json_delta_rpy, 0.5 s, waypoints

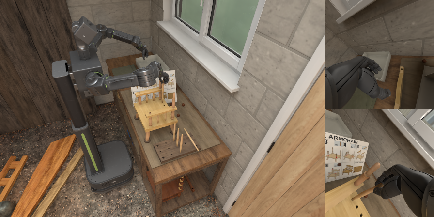R 555 -73 377, 0 0 -100, 94 34 0, 3, tips 13 32 104, 18 49 105, 4 45 105, -11 42 103, -23 44 91. L 575 374 358, 6 -20 -98, -71 -70 10, 52, tips 13 -7 104, 17 -72 105, 3 -72 105, -10 -72 102, -23 -74 92. Base. Camera 52 -1202 1243, 30 67 -68, 92 -40 2

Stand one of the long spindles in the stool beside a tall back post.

{"right": {"position": {"x": -2.6, "y": -1.0, "z": -10.0}, "rotation": {"roll": 0.1, "pitch": 0.0, "yaw": 0.0}, "grip": 0.07, "thumb": {"thumb_x": 0.0, "thumb_y": -1.2, "thumb_z": 0.0}, "index": {"index_x": -0.1, "index_y": 1.1, "index_z": 0.0}, "middle": {"middle_x": 0.0, "middle_y": 1.9, "middle_z": -0.1}, "ring": {"ring_x": 0.0, "ring_y": 2.0, "ring_z": 0.0}, "little": {"little_x": 0.0, "little_y": 2.0, "little_z": 0.0}}, "left": {"position": {"x": -0.2, "y": -0.6, "z": 0.3}, "rotation": {"roll": 0.1, "pitch": 0.0, "yaw": 0.0}, "grip": 0.65, "thumb": {"thumb_x": 0.0, "thumb_y": 0.2, "thumb_z": 0.0}, "index": {"index_x": 0.0, "index_y": -0.2, "index_z": 0.0}, "middle": {"middle_x": 0.0, "middle_y": -0.4, "middle_z": 0.0}, "ring": {"ring_x": 0.0, "ring_y": -0.2, "ring_z": 0.0}}, "base": {"forward": -0.1, "left": 0.3, "turn_left": 0.0}}
